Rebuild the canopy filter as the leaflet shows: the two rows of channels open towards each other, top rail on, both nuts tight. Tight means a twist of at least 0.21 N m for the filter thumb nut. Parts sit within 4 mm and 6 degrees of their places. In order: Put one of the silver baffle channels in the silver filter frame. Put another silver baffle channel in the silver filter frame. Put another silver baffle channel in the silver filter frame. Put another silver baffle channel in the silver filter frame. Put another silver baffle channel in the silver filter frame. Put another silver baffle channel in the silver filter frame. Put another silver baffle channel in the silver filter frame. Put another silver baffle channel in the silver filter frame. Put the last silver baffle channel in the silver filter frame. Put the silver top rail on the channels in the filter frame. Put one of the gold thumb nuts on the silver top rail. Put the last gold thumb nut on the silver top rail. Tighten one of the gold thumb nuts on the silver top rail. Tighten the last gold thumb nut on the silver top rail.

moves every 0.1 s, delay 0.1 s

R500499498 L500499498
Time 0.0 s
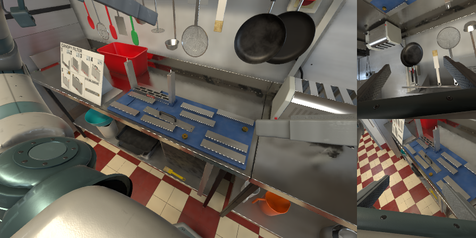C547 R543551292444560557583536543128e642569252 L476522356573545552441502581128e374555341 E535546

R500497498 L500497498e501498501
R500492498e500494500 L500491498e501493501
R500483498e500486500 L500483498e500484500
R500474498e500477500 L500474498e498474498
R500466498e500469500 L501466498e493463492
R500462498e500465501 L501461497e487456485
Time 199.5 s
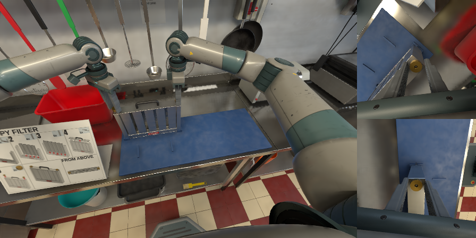C549 R498622381500600500505500400036e576567350 L424622366499600500412499548037e369555302 E488549

R501499499500492500500 L501499499500492500500
R501499499500479500500 L501499499500479500500
R501498499500461500500 L500499498500461500500
R501498499500445500500 L500499498500444500500
R501498499500433501500 L500499498500433500500e502500502
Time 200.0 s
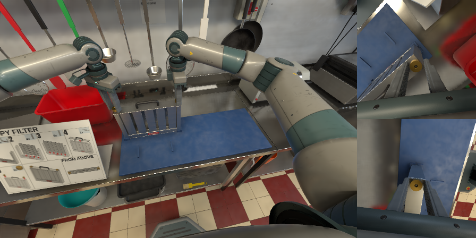C549 R498622381500600500523500403036e576567350 L425622367499600500405500532036e369556302 E488549

R500499499500427501500 L501499499500427500500
R500499499500425501500 L501499499500425500500
R500499499500424500500 L501498499500424500500
R501499499500424500500 L501499499500424500500
R501499499500423500500 L500499499500424500500e501500501
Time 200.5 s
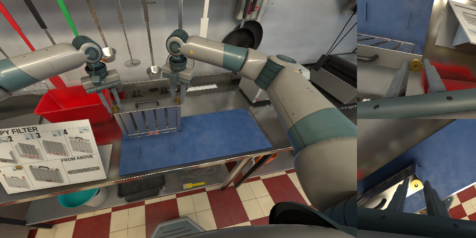C549 R498621381500600500593500462036e576565350 L425621366500600499419500441036e369556302 E488549

R500499499500423500500 L500499499500424500500
R500499499500423500500 L500499499500423500500
R500499498500424500500 L501498499500423500500
R501499498500424500500 L501499499500423500500
R501499499500424500500e499494500 L501499498500424500500e501502502
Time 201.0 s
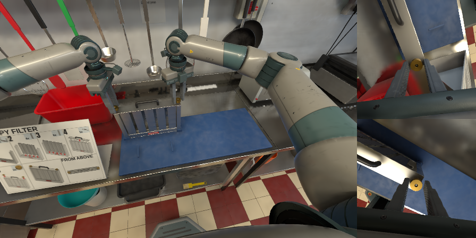C549 R498621381501600500579499561036e576563350 L424621367501600500510500401036e369556302 E488549

R501499499500424500500 L501499498500424500500
R500499499500423500500 L501499498500424500500
R501499498499423500500 L501500499500423500500e503500503
R500499499499423500500 L500500499500423500500
R500499499500424500500e497496501 L500499499500424500500
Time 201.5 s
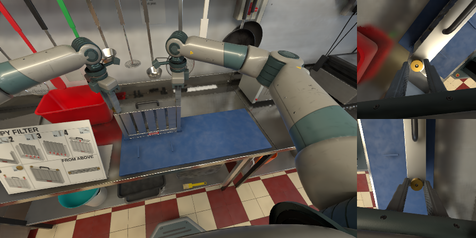C549 R498622381501600500488500599036e577562350 L425622366501600501591500458036e368557302 E488549

R500498499500424500500 L500498499500424500500
R500498499500424500500 L500498499500424500500
R501499498500424500500 L501499498500423500500
R501500499500424500500 L501499499500423500500
R501499499500423500500 L501499499500423500500e504503503
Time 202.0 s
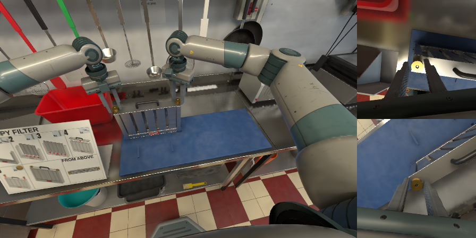C549 R498622381500600501409500540036e577560350 L424622367500600501582500557036e369557302 E488549

R501499499500423500500 L500499499500424500500
R500499499500428500500 L500499499500429500500
R500499498500437500500 L500499498501437500500e502501502
R500499498500452499500 L501499498501452500500
R501499499500471499500 L501499499501471500500
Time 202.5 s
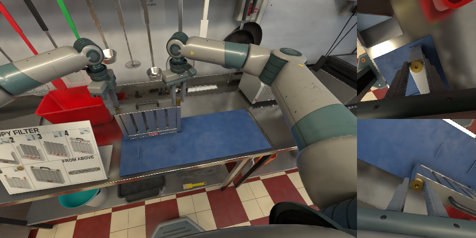C549 R498623381500600500416500445036e578560350 L424623367499600500497500600036e369559302 E488549

hold
R501499499 L500499499500495500500
R500499499500499500464 L500499498500499500464
hold
L500499499500500500500
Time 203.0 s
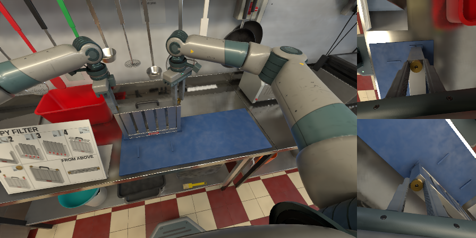C549 R498621381500600500433500426027e577559350 L425622366499600500472500596025e369557302 E488549

R500499499
R500499499500508500500 L500499499500508500500
R500499499500521500500 L500499499500521500500
R500499499500539501500 L501499499500539500500
R500499499500556501500 L501499499500556500500
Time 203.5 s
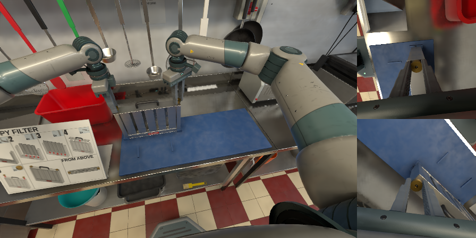C549 R498621381500600500428500431027e577559350 L424622367499600500479500598025e369558302 E488549

R501499499501567500500 L501499499500567500500e502498502
R501499499501573500500 L501499499500573500500
R501499500501576500500 L500499498500575500500
R501499500501576500500 L500499498500576500500
R501499500501577500500 L500499498500576500500e502498502
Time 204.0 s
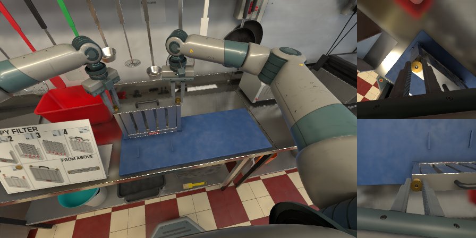C549 R498621381501600500400501509027e577560350 L425621367500600501560499580025e369557302 E488549

R502499500501577500500 L500499498500577501500
R502499500501577500500 L500499498500577501500
R502499500501576500500 L500499498500577501500
R502499500501576500500 L499499498500576501500
R502499499501577500500 L499499498500576501500e502498502
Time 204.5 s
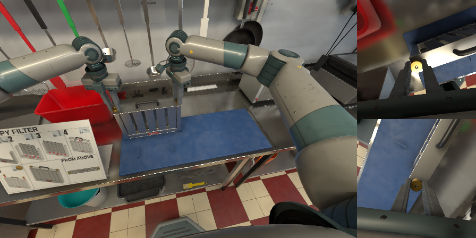C549 R497621381500600500457500590027e577561350 L425622367501600501599499489025e369557302 E488549

R502498499501577499500e498501500 L499499498500576501500
R503498499501577499500 L498499498500576501500
R502498499501576499500 L498498498500576501500
R502498498500576499500 L498498498500576501500
R502498498500577499500 L498498498501577500500
